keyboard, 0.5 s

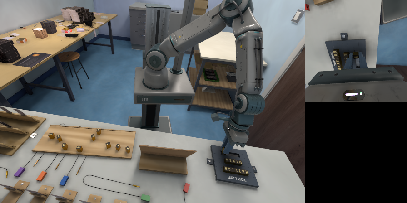R 340 531 321, -2 98 -17, 15 18 97, 16. Base. Camera 1381, 4 66 75, 100 -6 0

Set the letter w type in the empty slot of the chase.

> a3 f9 i6 l1 x16
